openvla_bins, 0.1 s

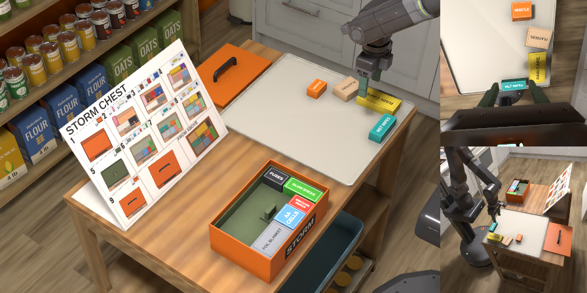R 394 -163 1638, 7 67 74, 60 -62 51, 64. Camera 1215, -4 -70 -71

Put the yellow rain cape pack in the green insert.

141 124 141 127 126 128 149
